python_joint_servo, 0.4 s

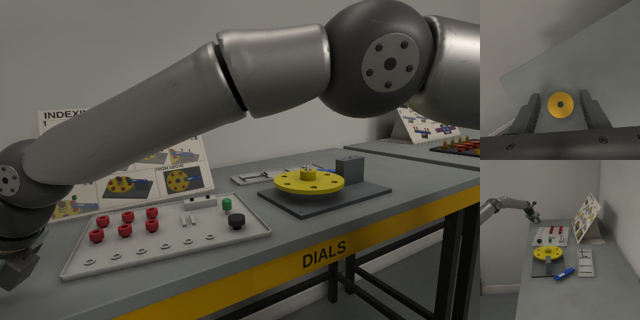R joints 26 70 -9 42 13 30 -6, 788 -420 20, 55 -31 -78, -49 -87 0, 52. Torso joints 498. Camera 587 10 260, -42 -88 -22, -89 44 -6
arm.servo_j([0.457, 1.213, -0.160, 0.729, 0.234, 0.532, -0.112])
arm.gripper.move(0.052)
torso.move(0.498)

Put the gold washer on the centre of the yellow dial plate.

arm.servo_j([0.459, 1.218, -0.156, 0.731, 0.235, 0.524, -0.115])
arm.gripper.move(0.012)
